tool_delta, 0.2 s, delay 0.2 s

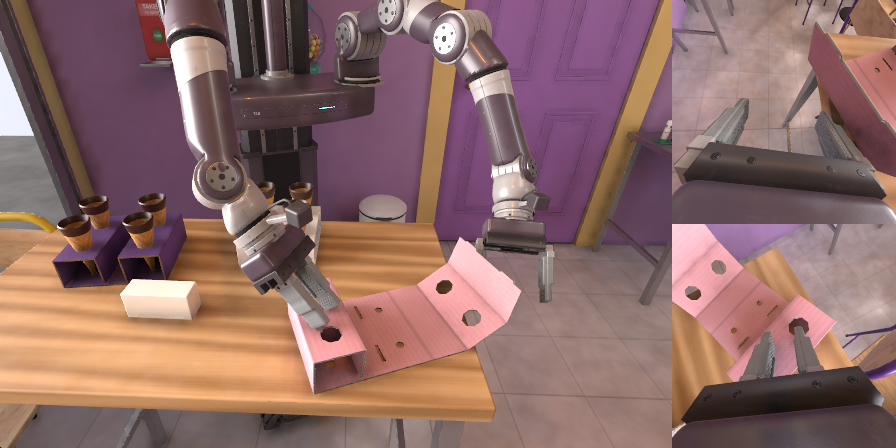R -20 378 413, 60 76 -25, -37 -1 -93, 30. L 296 430 513, -15 67 -73, -98 1 21, 94. Base. Camera 1307, 0 50 86, 100 0 0

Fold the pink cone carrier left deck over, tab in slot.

R495499506500499500500 L500499502500500500500 B500500500
